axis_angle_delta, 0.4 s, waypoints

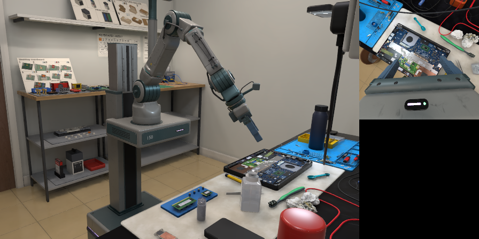R 676 12 146, 48 34 -81, 59 -81 1, 110. Base. Camera 1150 -848 409, -69 69 -23, 70 71 2

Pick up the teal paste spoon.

position: 6.7 4.3 -4.2; rotation: 0.54 -0.55 0.63 8.1; gripper: 7.0
